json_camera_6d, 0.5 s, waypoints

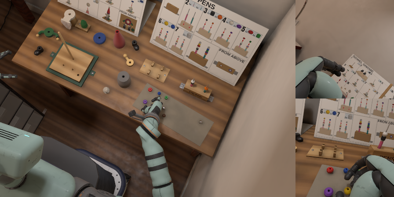R 4 21 1384, -36 -16 92, 75 -63 19, 15, tips 14 20 90, 14 59 92, 5 36 62. L -511 -128 1254, 94 -32 10, 34 92 -19, 81, tips 13 10 103, 18 -89 104, 3 -89 105. Base. Camera 1368, -1 -29 -96
{"right": {"position": [0.004, 0.021, 1.384], "rotation": [-0.550, -0.756, -0.353, 0.751, -0.633, 0.185], "gripper": 0.015, "thumb": [0.014, 0.020, 0.090], "index": [0.014, 0.059, 0.092], "middle": [0.005, 0.036, 0.062]}, "left": {"position": [-0.511, -0.128, 1.254], "rotation": [0.034, -0.217, -0.976, 0.339, 0.921, -0.193], "gripper": 0.081, "thumb": [0.013, 0.010, 0.103], "index": [0.018, -0.089, 0.104], "middle": [0.003, -0.089, 0.105]}, "base": [0.000, 0.000, 0.000]}

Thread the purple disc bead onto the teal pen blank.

{"right": {"position": [-0.013, 0.013, 1.426], "rotation": [-0.551, -0.757, -0.352, 0.751, -0.634, 0.188], "gripper": 0.015, "thumb": [0.014, 0.020, 0.090], "index": [0.014, 0.058, 0.092], "middle": [0.005, 0.036, 0.062]}, "left": {"position": [-0.511, -0.128, 1.254], "rotation": [0.034, -0.217, -0.976, 0.339, 0.921, -0.193], "gripper": 0.081, "thumb": [0.013, 0.010, 0.103], "index": [0.018, -0.089, 0.104], "middle": [0.003, -0.089, 0.105]}, "base": [0.000, 0.000, 0.000]}
